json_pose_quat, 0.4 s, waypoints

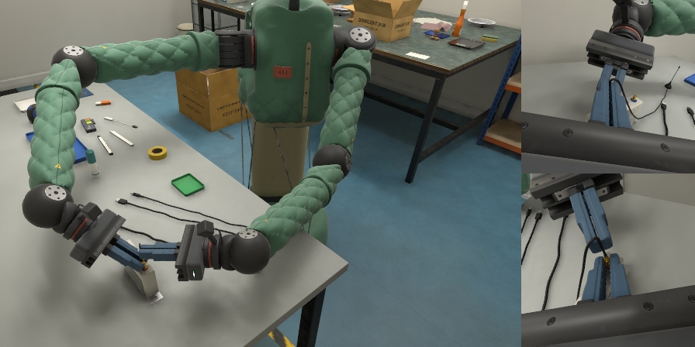R 933 -446 90, 23 78 -58, 96 -27 1, 8. L 936 -426 124, -10 -99 -5, -99 10 0, 2. Camera 1477 -252 689, -82 8 -57, 8 100 2
{"right": {"position": [0.933, -0.446, 0.090], "rotation": [0.273, -0.708, -0.537, -0.370], "gripper": 0.008}, "left": {"position": [0.936, -0.426, 0.124], "rotation": [0.513, 0.484, -0.537, 0.463], "gripper": 0.002}}

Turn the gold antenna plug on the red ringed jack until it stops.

{"right": {"position": [0.933, -0.444, 0.090], "rotation": [0.223, -0.775, -0.428, -0.407], "gripper": 0.022}, "left": {"position": [0.939, -0.424, 0.122], "rotation": [0.513, 0.482, -0.536, 0.466], "gripper": 0.003}}
